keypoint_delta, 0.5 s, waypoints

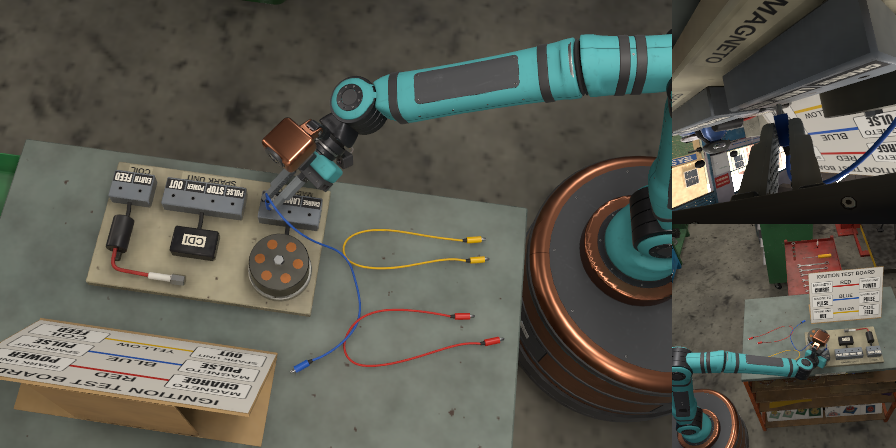R -92 1358 621, -68 43 -60, 66 0 -75, 11. Base. Camera 1436, 1 92 39, 100 -1 0

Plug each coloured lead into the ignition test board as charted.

R500516500508502493494502509 B500500500
